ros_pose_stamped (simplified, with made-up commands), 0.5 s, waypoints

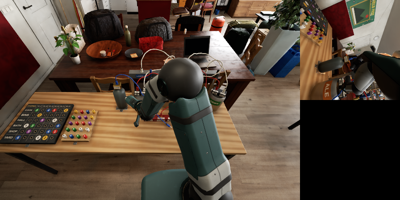R 556 269 296, 58 -3 -82, 54 76 36, 15, tips 17 26 106, 17 68 108, 6 44 74. Base. Camera 18 172 949, 65 -1 -76, -1 -100 0
pose: {position: {x: 0.5564, y: 0.2688, z: 0.2964}, orientation: {x: 0.335, y: 0.892, z: 0.092, w: 0.289}}
gripper: {position: 0.0145}
thumb: {thumb_x: 0.0173, thumb_y: 0.0262, thumb_z: 0.1063}
index: {index_x: 0.0172, index_y: 0.0676, index_z: 0.1076}
middle: {middle_x: 0.0064, middle_y: 0.0438, middle_z: 0.0740}
base: {forward: 0.0000, left: 0.0000, turn_left: 0.000}

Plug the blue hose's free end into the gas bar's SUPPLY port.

pose: {position: {x: 0.5506, y: 0.1553, z: 0.2026}, orientation: {x: 0.567, y: 0.801, z: 0.134, w: 0.141}}
gripper: {position: 0.0149}
thumb: {thumb_x: 0.0175, thumb_y: 0.0255, thumb_z: 0.1059}
index: {index_x: 0.0176, index_y: 0.0681, index_z: 0.1075}
middle: {middle_x: 0.0066, middle_y: 0.0437, middle_z: 0.0737}
base: {forward: -0.0001, left: 0.0000, turn_left: 0.000}
